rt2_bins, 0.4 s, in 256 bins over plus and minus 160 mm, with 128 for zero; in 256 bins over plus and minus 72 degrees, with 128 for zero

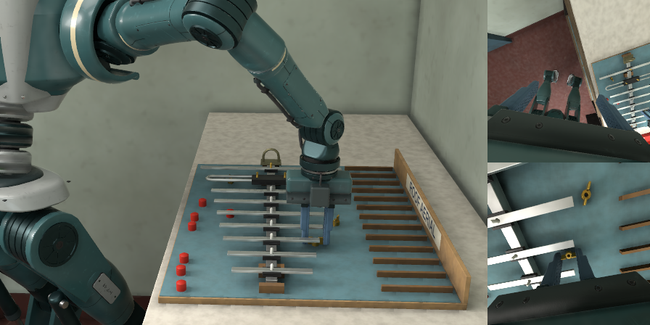R 172 -572 32, -1 1 -100, 54 -84 -1, 27. L 352 -10 336, 0 0 -100, 0 -100 0, 110. Base. Camera -775 -1076 564, 77 54 -34, 57 -82 0

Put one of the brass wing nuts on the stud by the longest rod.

0 134 133 151 128 128 137 255 128 128 128 128 128 128 0 128 128 128
